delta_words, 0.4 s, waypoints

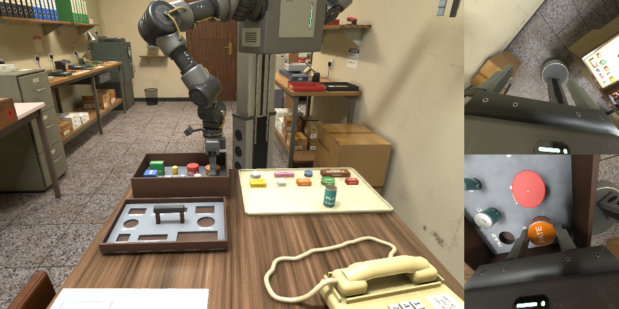R -65 443 967, 0 100 0, -5 0 100, 51. L 817 -78 1254, 0 100 0, -80 0 -60, 110. Base. Camera 489, 0 37 93, 100 0 0

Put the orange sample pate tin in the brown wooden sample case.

R down 3 near 1 close 8 L right 0 B500500500
